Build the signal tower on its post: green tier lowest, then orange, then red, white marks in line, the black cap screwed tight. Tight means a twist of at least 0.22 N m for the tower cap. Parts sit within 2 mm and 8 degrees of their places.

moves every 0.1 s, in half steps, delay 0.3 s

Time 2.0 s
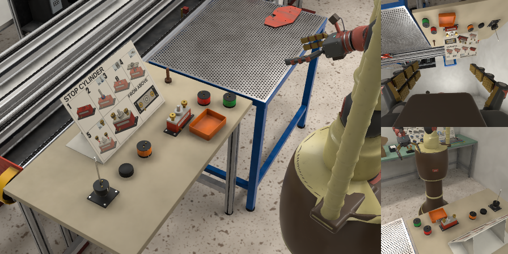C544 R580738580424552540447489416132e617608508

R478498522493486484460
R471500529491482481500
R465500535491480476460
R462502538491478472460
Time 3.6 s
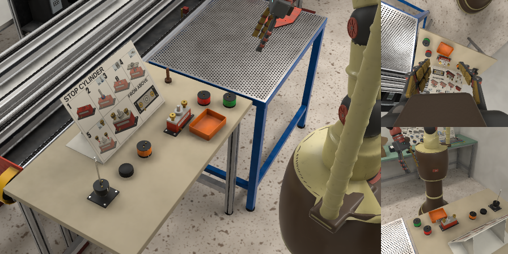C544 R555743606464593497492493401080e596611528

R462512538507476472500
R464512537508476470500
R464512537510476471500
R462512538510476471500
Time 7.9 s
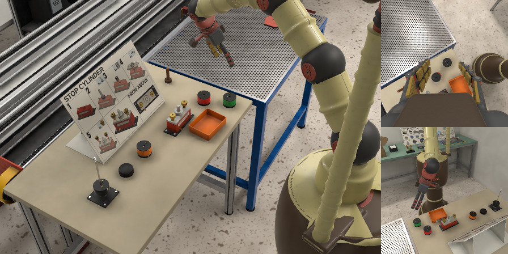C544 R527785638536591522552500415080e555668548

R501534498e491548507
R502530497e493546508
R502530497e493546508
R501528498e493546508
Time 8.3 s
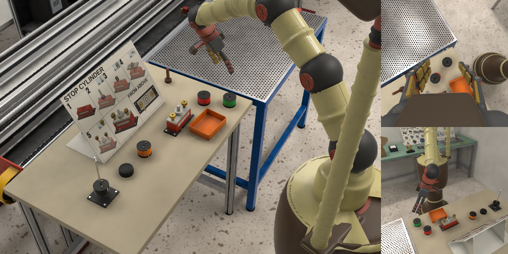C544 R527793638536591522552500415080e556676548

R503530499e493548508
R503532499e493548508
R502532497e493548508
R501532498e491548507
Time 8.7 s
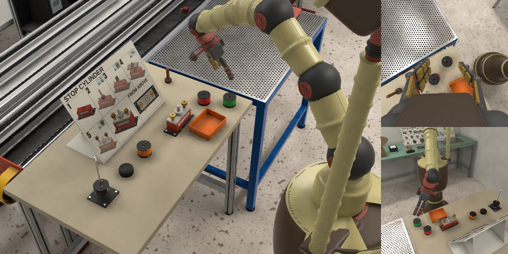C544 R527800638536591522552500415080e556683548

R501532498e491548507
R501532498e493548508
R501530498e494546506
R501524498e495544504
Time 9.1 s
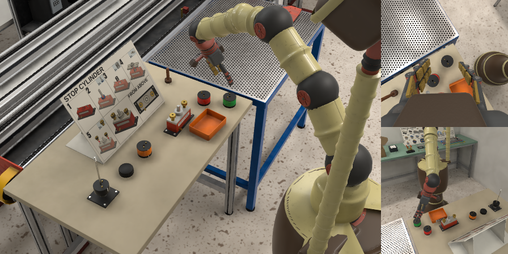C544 R527808638536591522552500415080e556690548

R502514497e495536504
hold
hold
hold
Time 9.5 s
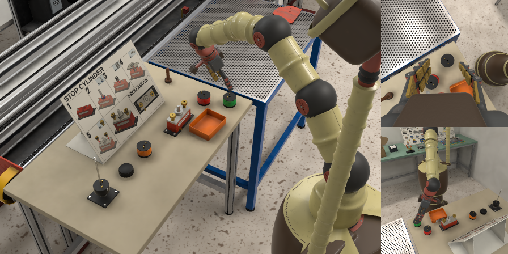C544 R527815638536591522552500415080e556698548

R503500499
hold
R503500499
R506510497
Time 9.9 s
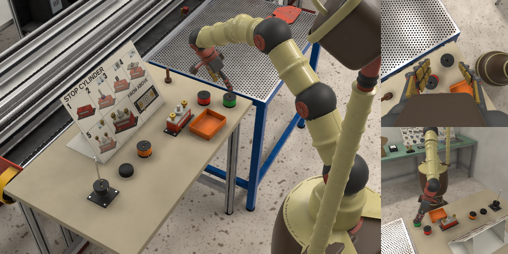C544 R527815637536591522552500415080e556699548

R514526496
R521544496
R524554495
R523554497
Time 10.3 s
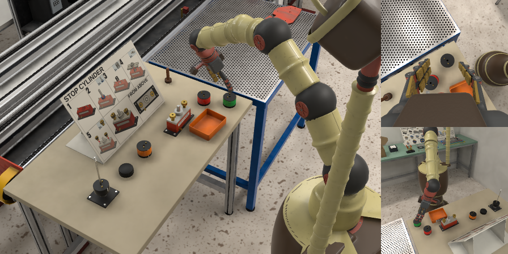C544 R527816638536591522552500415080e556699548

R519550499
R514546504
R510542506501500498464
R508534507
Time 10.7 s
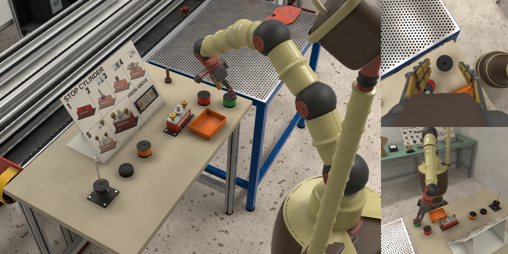C544 R531826637536591522552500414080e556703551

R505524503
R504510500
hold
R501496498
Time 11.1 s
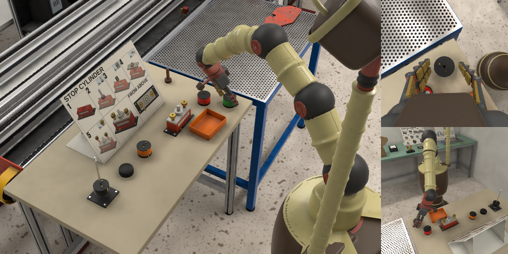C544 R534837638537590522552499414080e555708554

hold
hold
hold
hold
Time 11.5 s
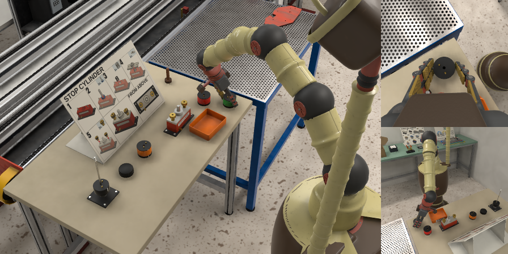C544 R534838639537590522552500414056e555709555

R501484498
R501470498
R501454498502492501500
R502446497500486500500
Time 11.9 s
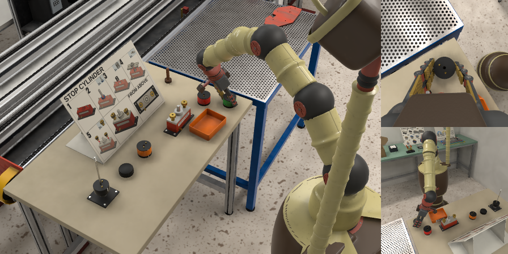C544 R534838639537590522552500414055e555709555

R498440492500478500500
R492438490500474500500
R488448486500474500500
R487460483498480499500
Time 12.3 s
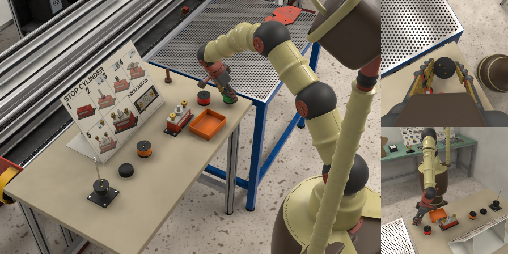C544 R534831639535590524556500417056e557703552

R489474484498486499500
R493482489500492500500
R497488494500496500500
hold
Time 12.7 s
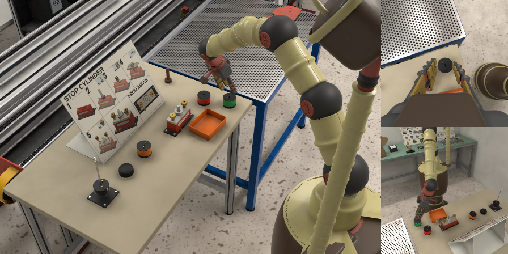C544 R532821637530591530569501428045e560695545

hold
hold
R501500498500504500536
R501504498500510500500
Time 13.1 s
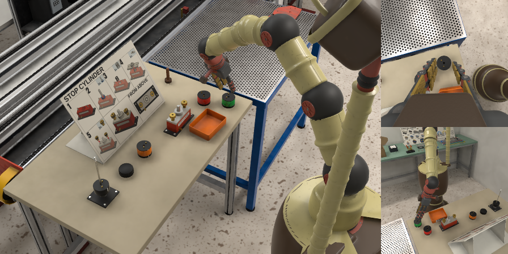C544 R531818635529591531573500431044e560693543

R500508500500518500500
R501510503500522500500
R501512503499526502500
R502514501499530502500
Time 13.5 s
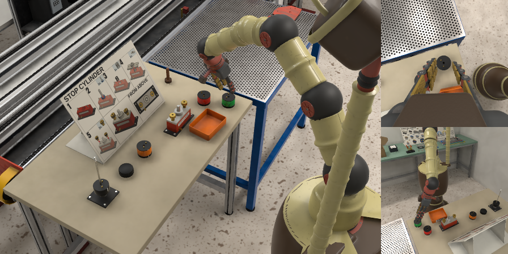C544 R531819635531591529569500428046e559694544

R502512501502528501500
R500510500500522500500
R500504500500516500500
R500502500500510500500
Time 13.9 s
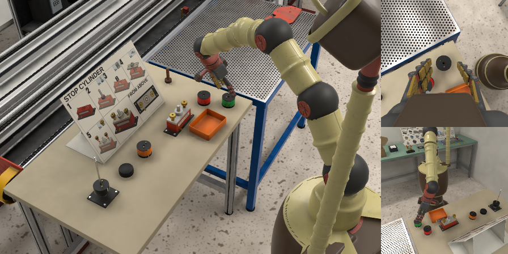C544 R531822636535591522554500416077e557699548

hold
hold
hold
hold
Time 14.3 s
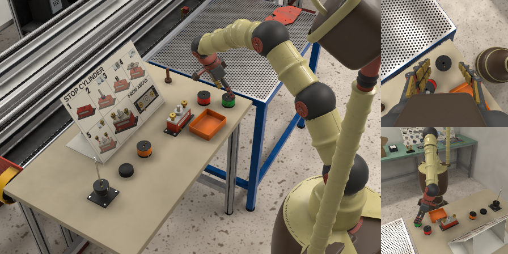C544 R530824636538591519545500411080e555703550

R504510500
R508522502
R510534503500502500500
R509536505
R510538506
R510536506502500501464
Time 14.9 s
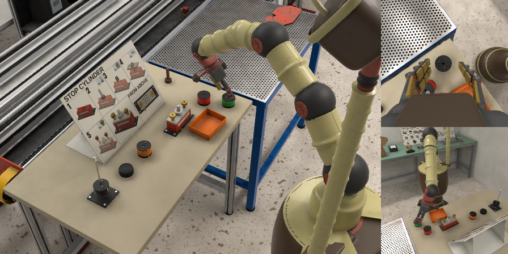C544 R531827636538591518545500411080e555704551

R507528504
R506518501
R504508500
hold
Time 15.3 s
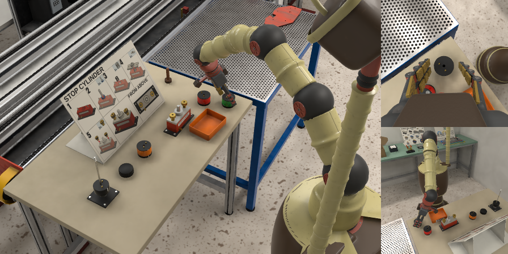C544 R533835638538591518544500410080e554709555

hold
hold
hold
hold
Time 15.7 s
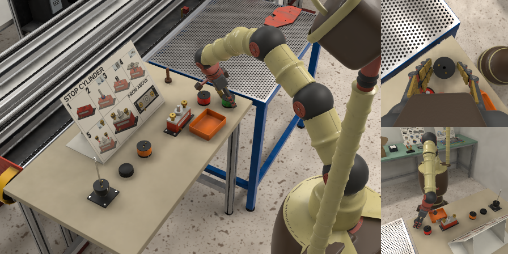C544 R533838638538591519544500410068e554711556

hold
hold
R499496497
hold
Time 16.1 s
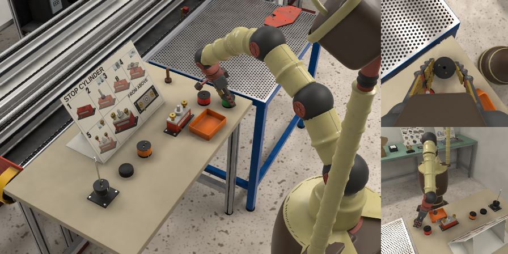C544 R533838638537591519544500410055e554711556

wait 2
R501482498
R501468498500498500500
R501454498500492500500
R499446497500486500500
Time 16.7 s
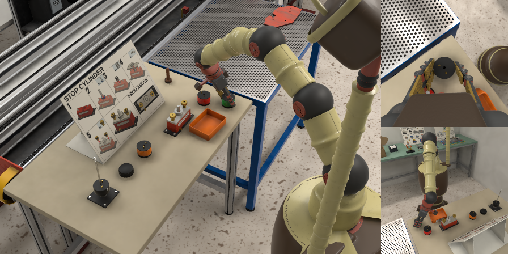C544 R533838638537591519544500410055e554711555

R496438495500478500500
R493438489500474500500
R489448484500476500500
R487458483500480500500
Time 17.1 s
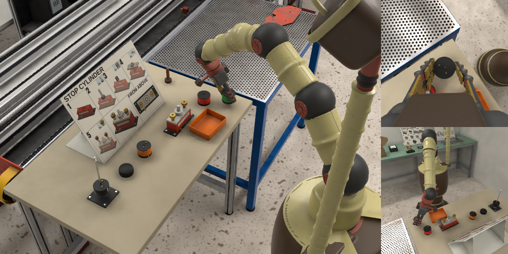C544 R533830638536591521549500413055e556705553

R489472484499486497500
R493480489498490499500
R497490494
hold
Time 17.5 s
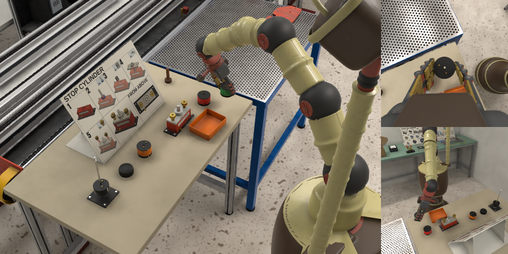C544 R531820636532591527563501422055e558697546

hold
hold
R501496498
R497494494503496499500
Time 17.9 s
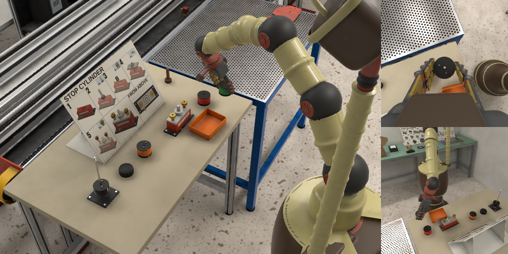C544 R529818634531591527567500425055e559695544

R491490488503490499500
R483484478500484500500
R473478468500476500500
R465474461500470500500
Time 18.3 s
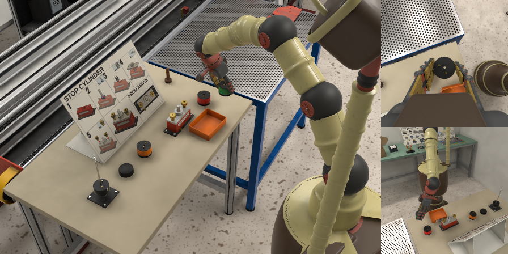C544 R529818634531591529568500427055e559695544

R459470455500466500500
R456468453499464502500
R456468453499462502500
R457468454500462500500
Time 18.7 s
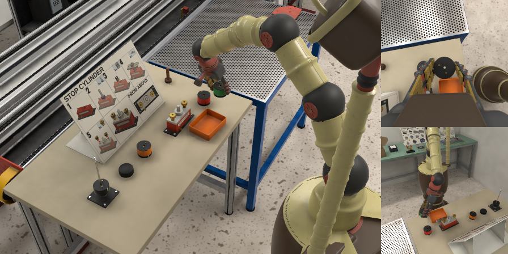C544 R523814628525591534580500440055e559690538

R457468454500462500500
R456470453500462500500
R457470451499462502500
R457470451499460502500
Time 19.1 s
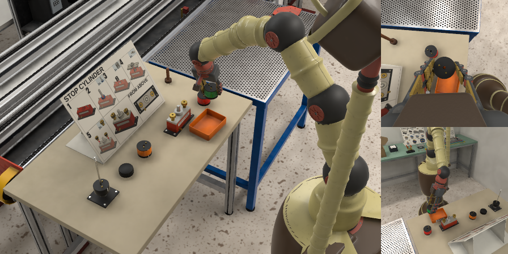C544 R513808618515590540594500465055e560683529

R458468452499462502500
R458468452498462499500
R457468454500462500500
R457470454499462502500
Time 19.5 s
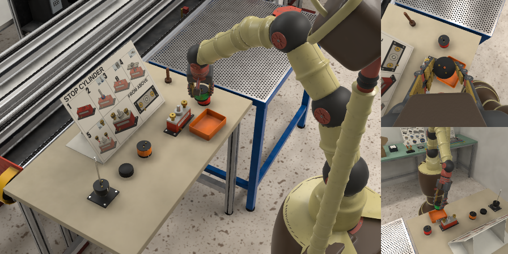C544 R504803609504590542599501489055e562677520

R457470454499462502500
R458470452500462500500
R456470453500460500500
R457472451499462502500
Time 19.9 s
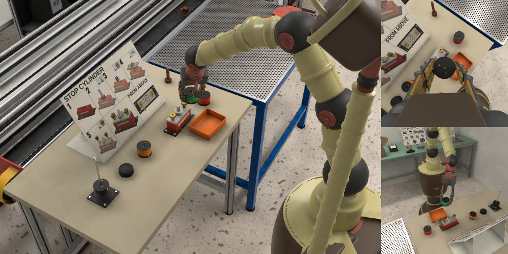C544 R495797599492590542599500517055e565673514

R457474451497462501500
R457474451499462502500
R457474451499460502500
R457476451499460502500
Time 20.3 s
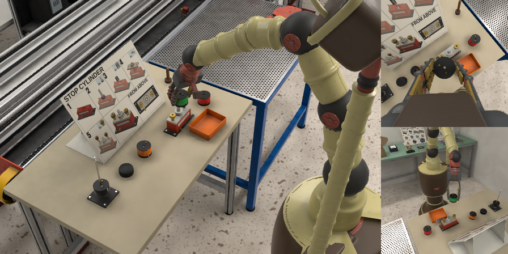C544 R484791588480591537589500546055e567670508

R457476451499462502500
R457476451499462502500
R455478450498462499500
R455478450498460499500
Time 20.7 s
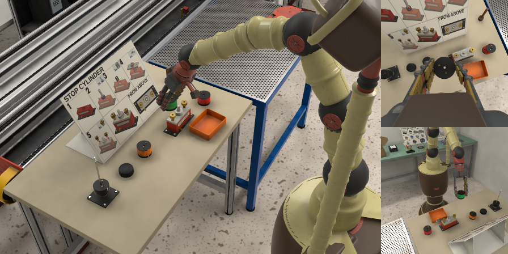C544 R475787579471591531574501567055e568668505

R456480449499460502500
R456480449499462502500
R458480450499462502500
R456480449499462502500
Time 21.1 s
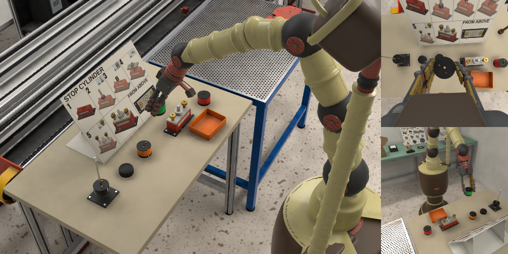C544 R465783569464591522553500585055e567668503

R456482449499460502500
R456484449497460501500
R456486449497462501500
R456486449499462502500
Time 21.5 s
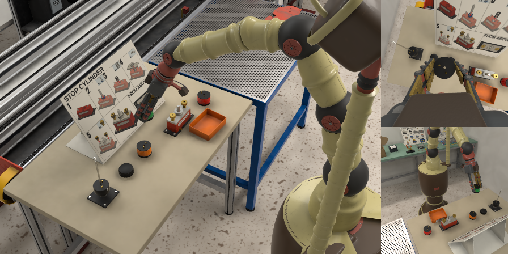C544 R454779557459591510524501597055e565669502

R456486449499462502500
R456484449499460502500
R456484449500460500500
R456486449500462500500
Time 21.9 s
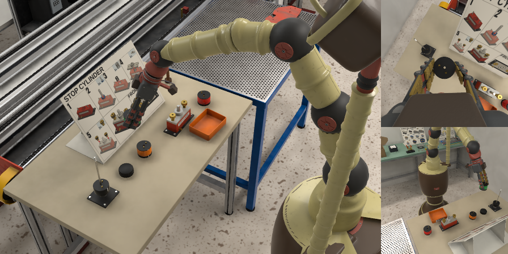C544 R444777546458591497496501600055e560671502

R456486449499462502500
R457486447499462502500
R459486448499462502500
R459486448499462502500
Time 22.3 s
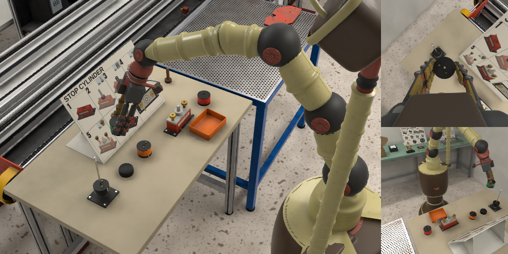C544 R435775537461591487471501596055e552675503

R458486450497462501500
R456488449497462501500
R458490450500462500500
R466496459499464502500
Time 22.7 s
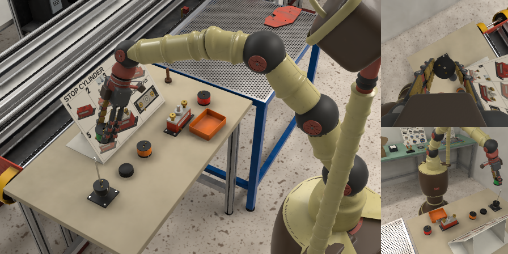C544 R424772525466591475443502582055e544680503

R480508470499468502500
R490516485499476502500
R499514495499484502500
R504508498499492502500
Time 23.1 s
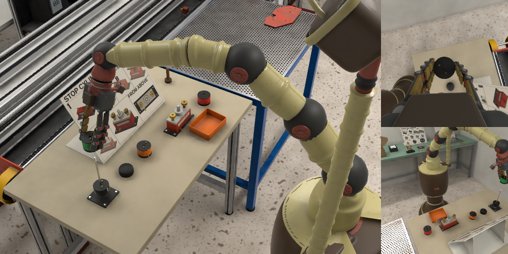C544 R416772516474591467425503566055e532689504

hold
R503496499
R503496499
hold
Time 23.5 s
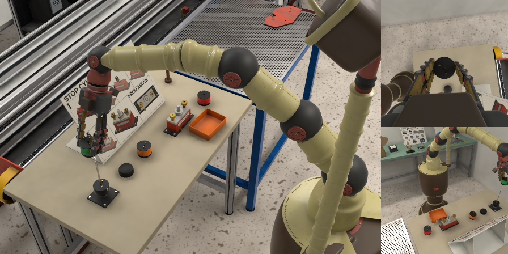C544 R414776514478590463417502555055e528693505

hold
R504496500500498500500
R506494501
hold
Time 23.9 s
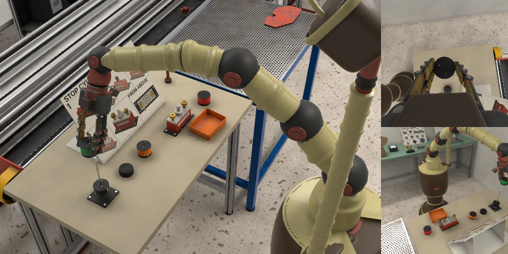C544 R414776514478590463417502556055e528693505

hold
R504496500
hold
hold
hold
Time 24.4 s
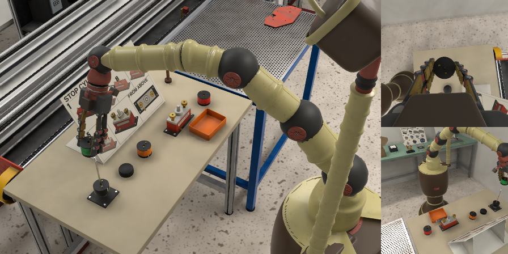C544 R415775514478590463416503555055e528693505

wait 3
R505508507502502501500
R505522515503502499500
R508532518
R508532518503502499500
R506532513
R506526506
